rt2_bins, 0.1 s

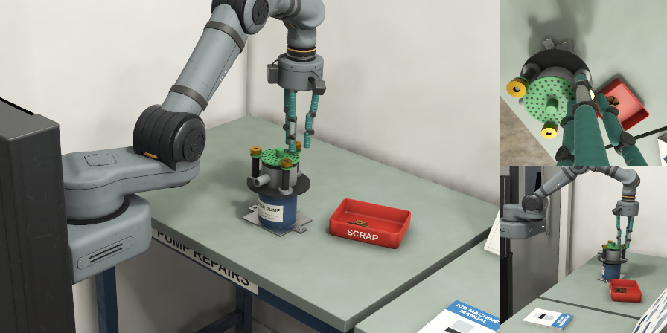R 639 11 181, -1 1 -100, 93 36 0, 34. Base. Camera -686 -1116 912, 66 63 -42, 70 -72 2

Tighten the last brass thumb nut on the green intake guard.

0 128 128 128 128 128 170 186 128 128 128
